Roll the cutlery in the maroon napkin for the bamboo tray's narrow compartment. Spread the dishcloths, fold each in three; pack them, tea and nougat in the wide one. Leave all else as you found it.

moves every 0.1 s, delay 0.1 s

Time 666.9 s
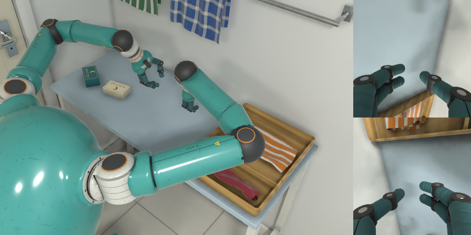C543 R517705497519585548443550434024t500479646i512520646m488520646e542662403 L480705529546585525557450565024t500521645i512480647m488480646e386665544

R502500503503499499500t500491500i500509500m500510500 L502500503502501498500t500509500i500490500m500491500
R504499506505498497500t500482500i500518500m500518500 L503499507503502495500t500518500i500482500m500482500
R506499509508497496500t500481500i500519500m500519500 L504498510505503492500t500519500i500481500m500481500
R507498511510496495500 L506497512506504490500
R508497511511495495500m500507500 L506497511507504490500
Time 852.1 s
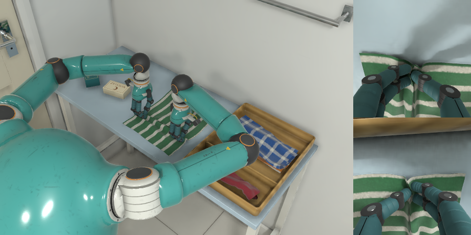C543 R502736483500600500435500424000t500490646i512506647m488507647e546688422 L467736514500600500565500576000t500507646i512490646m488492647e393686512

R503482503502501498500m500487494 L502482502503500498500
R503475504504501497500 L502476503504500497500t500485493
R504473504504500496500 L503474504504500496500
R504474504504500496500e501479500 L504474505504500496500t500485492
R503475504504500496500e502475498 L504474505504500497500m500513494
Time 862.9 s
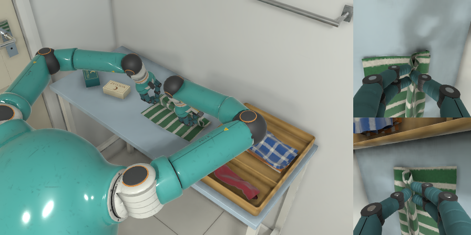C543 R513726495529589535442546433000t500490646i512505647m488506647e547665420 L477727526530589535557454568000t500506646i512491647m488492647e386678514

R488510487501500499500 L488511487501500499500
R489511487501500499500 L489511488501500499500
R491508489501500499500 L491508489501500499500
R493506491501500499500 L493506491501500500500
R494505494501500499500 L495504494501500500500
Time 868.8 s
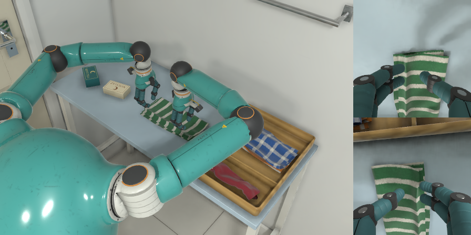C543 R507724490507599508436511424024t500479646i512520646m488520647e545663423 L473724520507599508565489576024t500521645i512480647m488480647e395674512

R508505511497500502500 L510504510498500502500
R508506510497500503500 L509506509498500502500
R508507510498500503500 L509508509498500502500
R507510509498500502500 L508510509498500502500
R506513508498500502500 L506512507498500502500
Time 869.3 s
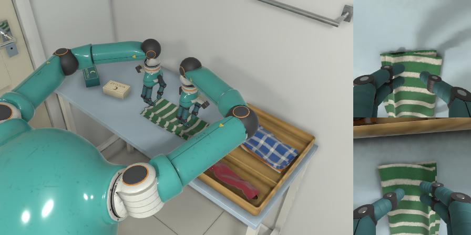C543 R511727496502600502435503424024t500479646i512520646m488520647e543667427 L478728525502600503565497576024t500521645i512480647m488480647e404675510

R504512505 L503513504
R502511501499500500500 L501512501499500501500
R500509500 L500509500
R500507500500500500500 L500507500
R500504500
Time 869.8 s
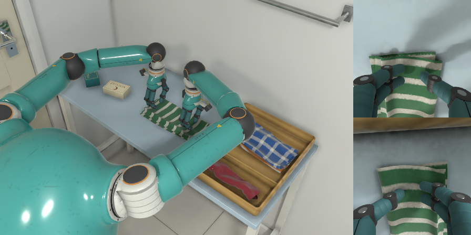C543 R513733498500600499435499424024t500479646i512520646m488520647e541670429 L479734527499600500565501576024t500521645i512480647m488480647e408678508

L500501500
hold
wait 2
R500501500 L500501500
R500501499 L499502499
R498502498 L498502498
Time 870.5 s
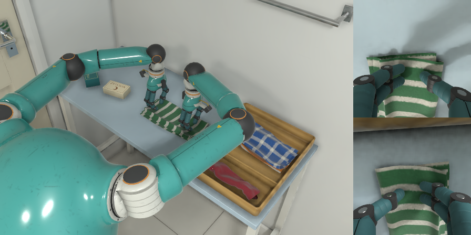C543 R513735498500600500435500424024t500479646i512520646m488520647e542671429 L479735527499600500565500576024t500521645i512480647m488480647e408679508

R496502496 L496502497
R495502494 L495502494
R493501491 L492502491
R490502488 L490502488
R488502486 L488502486
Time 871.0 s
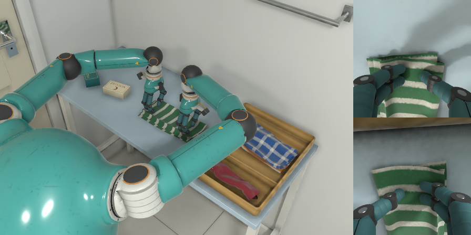C543 R510735495500600500435500424024t500479646i512520646m488520647e543671428 L476736524500600500565500576024t500521645i512481646m488480647e404679509

R486502484 L487502484
R485502483 L485502483i500498501m500499500
R485502482 L483502481t500499500
R484502480 L483502480
R483502479t500501499 L483502479i500497501
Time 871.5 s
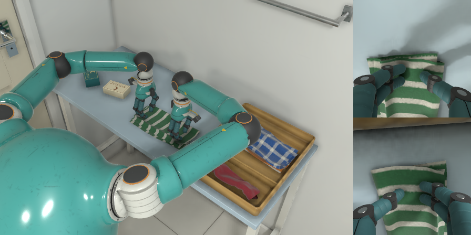C543 R502735486500600500435500424024t500478646i512520646m488520647e545670424 L469736514500600501565500576023t500521645i512481646m488481646e395680512

R483502480 L482502480
R483502480 L482502480
R483501481i500500501 L483502481
R484501482 L485502482i500496501
R486502483m500501500 L486502483
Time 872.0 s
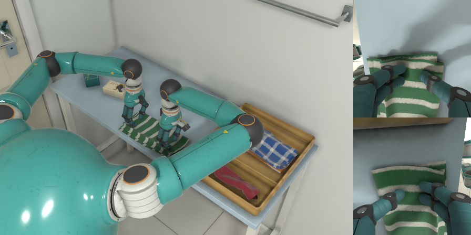C543 R493736475500600500435500424023t500479645i512519646m488519646e546670422 L460736504500600501565499576023t500521645i512481646m488481646e387680514

R488502485t500500501 L487502484
R490501487i500502501 L489502487m500499500
R491501490m500502501 L491502490
R493502492t500501500i500503500m500501500 L493502492t500500501i500497502m500499500
R495502495i500503500 L495502494
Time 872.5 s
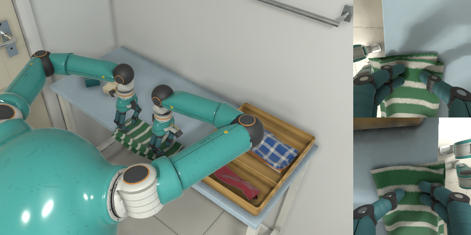C543 R487736468500600500435500424024t500479646i512519647m488520647e546670422 L454736497500600501565500576024t500521645i512480646m488480646e382680515

hold
R499502499 Li500496501
Rt500501500 Lm500501500
hold
Ri500501501 Lt500500499
hold
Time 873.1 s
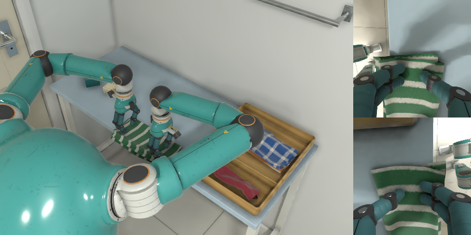C543 R486736467500600500435500424024t500479646i512520646m488520646e546670422 L453736496500600501565500576024t500521646i512480647m488480646e381680515

Rt500501500
hold
hold
R500492500 L499493499499500500500
R500484500 L499484499
R500482501502500498500i500500499 L500482500501500498500i500499500
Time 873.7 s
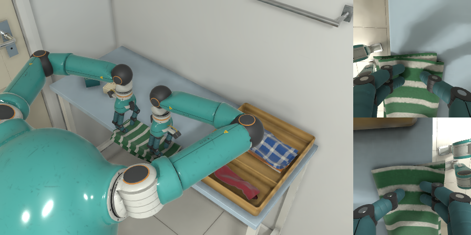C543 R486734467500600500435500424024t500480646i512521647m488520646e546669422 L453735496499600500565501576025t500521645i512479647m488480646e381680515

R500486501503500496500t500499500i500499499 L500486499503500496500i500502499
R500489501505500496500 L500489500505500495500i500503499
R500491501505500496500 L501492501505500496500
R501495501503500497500 L501495501503500497500
L501498500501500499500
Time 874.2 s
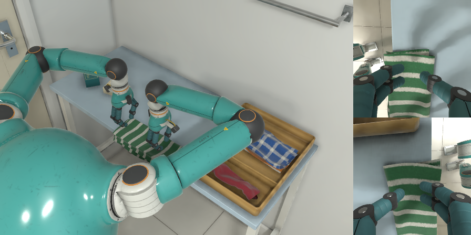C543 R486727467506600506435509424024t500479646i512520646m488520646e546665422 L453727496506600506565492576024t500521645i512479647m488480646e379676515

hold
R500500500 L500501500
hold
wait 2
L500501500
hold
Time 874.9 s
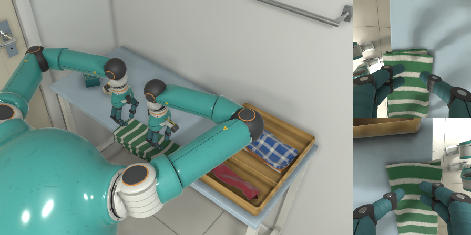C543 R486726468507600507436510424024t500479646i512520646m488520646e546664422 L453727496507600507565490576024t500521645i512480647m488480646e378676515

hold
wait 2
B496501500
B484503500
L499499499 B468507500
B456510499
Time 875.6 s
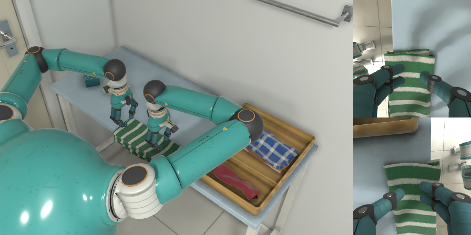C543 R485727466506600507435509424024t500479646i512520646m488520646e544664420 L452728494506600507565491576024t500521645i512480647m488481646e377676513

B453511499
B457510500
B469507500
B486503500
hold
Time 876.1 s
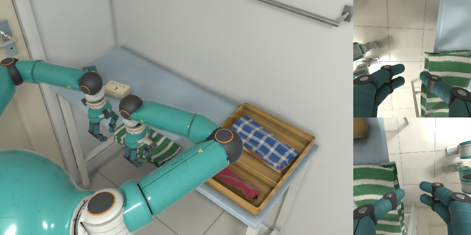C543 R469726447507599507435510424024t500479646i512520646m488520646e529664402 L436727476507599507565490575024t500521645i512480647m488481646e362676495

hold
hold
hold
hold
hold
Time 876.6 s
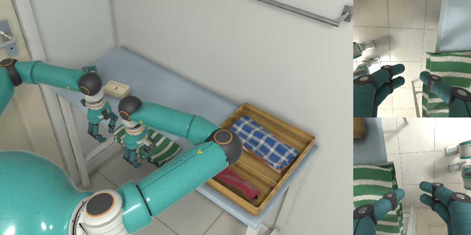C543 R469726448507600507435510424024t500479646i512520646m488520646e529664402 L436727476507600507565490575024t500521645i512480647m488481646e362676495

R501502499503500497500t500497500i500503500m500503500 L500503500503500497500t500503500i500497500m500497500
R501504498506500493500t500489500i500511500m500511500 L500505499507500494500t500511500i500489500m500488500
R502507497509501489500t500481500i500519500m500519500 L499507500511500492500t500519500i500481500m500480500
R504509498511501487500t500476500i500525500m500524500 L500509502513500490500t500524500i500475500m500475500
R504509500512501486500t500476500i500525500m500525500 L501511502514500488500t500524500i500475500m500475500
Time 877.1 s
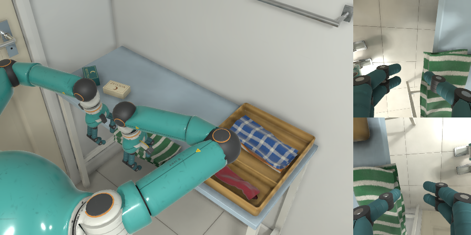C543 R470728447516597515437522426043t500469646i512529647m488529646e527664404 L436729476514597517564478574043t500531646i512471647m488471647e359677495

R504509501512501486500 L502512502514499488500
R504509502512501486500 L503512504514499488500
R504509504512502486500e484504520 L505512505514500488500
R506509507512502486500e479497521 L506512507514500488500
R507508509512502486500e477491522 L507512509513500488500t500501500e497511499
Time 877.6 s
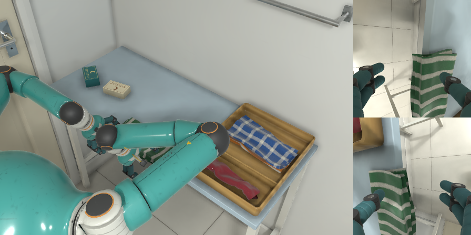C543 R473733448541584536445554436091t500446646i512554647m488554647e521667413 L438735479535584542554446564091t500554646i512446647m488446647e355684495

R508508510511502487500e476491520 L509511510513500489500e498518498
R509507511510502489500e478493518 L510509511512501491500
R507506510508501491500e482496513 L508509509509500493500e499513499
R505503507505501494500e487498509 L505506507506500494500e498511497
R503501504503500497500e493498505 L503502504504500497500
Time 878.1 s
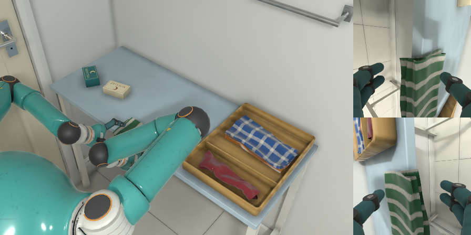C543 R478737454559564549458577451092t500445646i512554647m488554647e509663423 L443741484549565558542424549092t500555646i512446647m488446647e354693494

hold
R500500500500500500500
hold
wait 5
R502501502 L502500502
R504502504 L505500505
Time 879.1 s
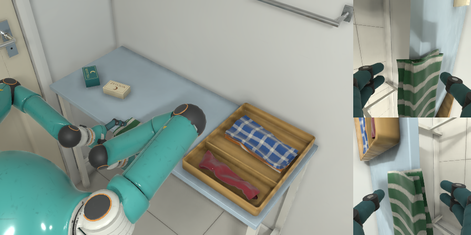C543 R479737455561561551460579453092t500445646i512554647m488554647e507663424 L444741485551562560540421547092t500555646i512446647m488446647e354695493

R506502506 L507500507500500499500
R507502507 L507500508
R507501507 L507500509
R507500508 L508499509
R507498508500501500500 L507497507
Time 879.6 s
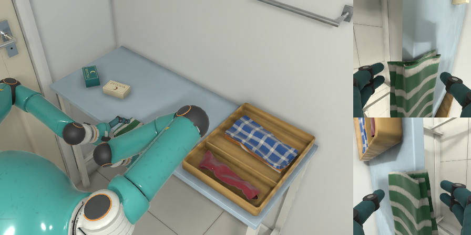C543 R482738459561561550460579453092t500445646i512554647m488554647e509662422 L447741489551561560540421547092t500555646i512446647m488446647e355695493

R506497507 L505494505
R504494505 L502491503
R501491502 L500489501e499489502
R500490500 L500488500
R500489500 L500487500
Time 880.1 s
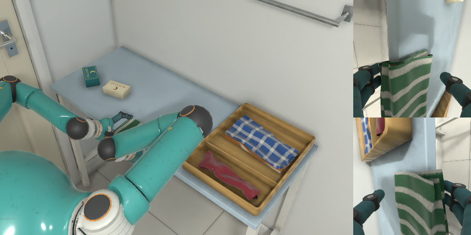C543 R484735462562561550460579454092t500445646i512554647m488554647e511660420 L449737492551561560540421547092t500555646i512446647m488446647e356692494

R500489500 L500487500
R500488500 L500487500
R500489500e500489497 L499488500
R501490500 L500488500
R502492502 L501489501
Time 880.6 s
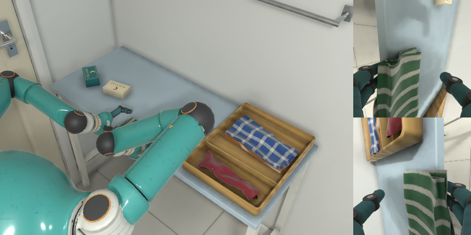C543 R484728462562561550460579454092t500445646i512554647m488554647e512655418 L449729492551561560540421547092t500555646i512446647m488446647e355686494

R503493503 L501491501
R503495503 L501494502
R502497503 L502495502
hold
Rm500497501
